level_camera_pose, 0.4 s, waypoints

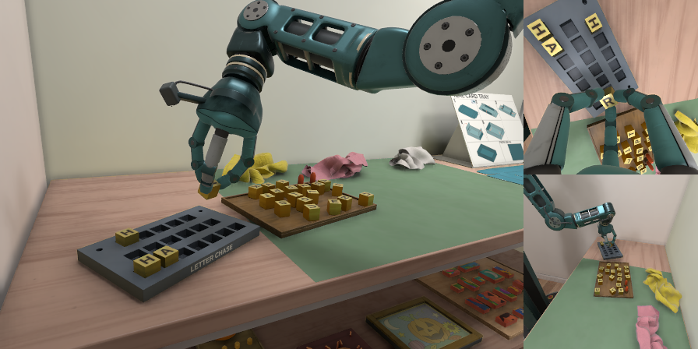R -73 148 498, -28 95 15, 9 -13 99, 19, tips 0 -20 152, 12 7 151, -17 10 152. Camera 248, 1 26 96, 100 -6 0
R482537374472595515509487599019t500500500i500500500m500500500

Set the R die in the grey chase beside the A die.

R481537370479597510536498593004t500510495i494497497m512495494
